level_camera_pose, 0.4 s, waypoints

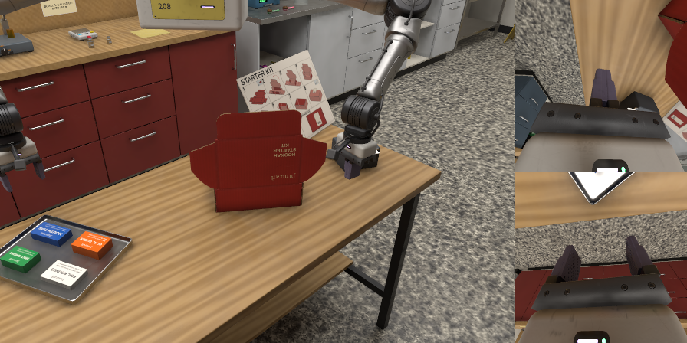R -625 619 946, 0 100 0, -70 0 -72, 74. L 249 601 947, 0 100 0, -56 0 83, 0. Base. Camera 740, 0 53 85, 100 0 0
R344655486500600500430500428074 L562650487500600500444500583000 B500500500

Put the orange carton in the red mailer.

R344655487501600500430500429074 B500500545
